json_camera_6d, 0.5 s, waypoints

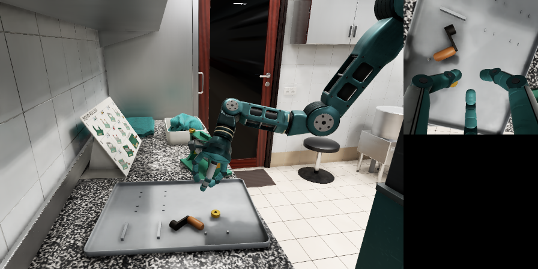R 8 152 785, -34 89 30, 9 -29 95, 35, tips 0 -26 152, 23 13 152, -22 13 152. Base. Camera 1358, 1 -94 -33
{"arm": {"position": [0.008, 0.152, 0.785], "rotation": [-0.936, -0.351, -0.024, 0.085, -0.292, 0.953], "gripper": 0.035, "thumb": [0.000, -0.026, 0.152], "index": [0.023, 0.013, 0.152], "middle": [-0.022, 0.013, 0.152]}, "base": [0.000, 0.000, 0.000]}

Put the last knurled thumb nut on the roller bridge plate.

{"arm": {"position": [0.043, 0.196, 0.777], "rotation": [-0.999, -0.016, 0.034, 0.038, -0.331, 0.943], "gripper": 0.036, "thumb": [0.000, -0.027, 0.153], "index": [0.023, 0.013, 0.153], "middle": [-0.023, 0.013, 0.153]}, "base": [0.000, 0.000, 0.000]}
